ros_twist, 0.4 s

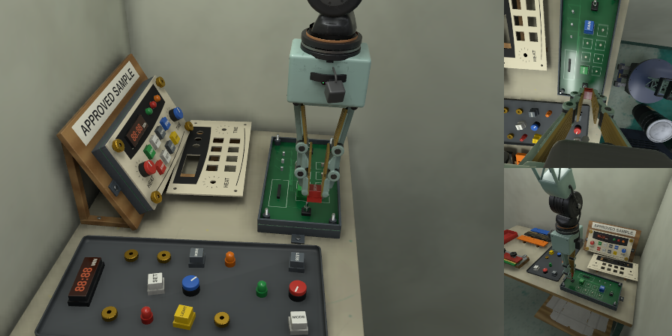R 677 -51 101, 1 2 -100, -100 1 -1, 21. Base. Camera 706 673 604, 10 -83 -56, -99 -12 0

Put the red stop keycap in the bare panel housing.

twist: {linear: {x: -0.034, y: -0.117, z: -0.051}, angular: {x: 0.00, y: 0.02, z: 0.01}}
gripper: {position: 0.011}
cmd_vel: {linear: {x: 0.000, y: 0.000}, angular: {z: 0.000}}
